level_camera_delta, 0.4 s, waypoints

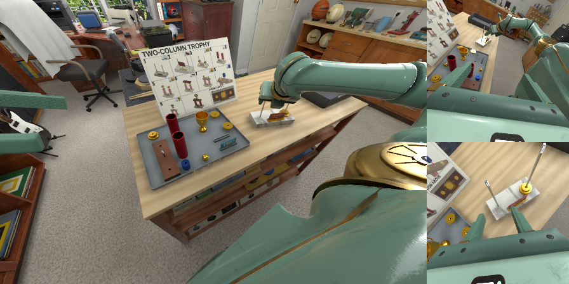R 213 305 462, 11 76 64, 98 0 -18, 57. L -233 126 152, 84 37 39, 47 -15 -87, 110. Camera 454, 0 76 65, 100 0 0

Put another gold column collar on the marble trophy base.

R415455460499493500503 L500500500
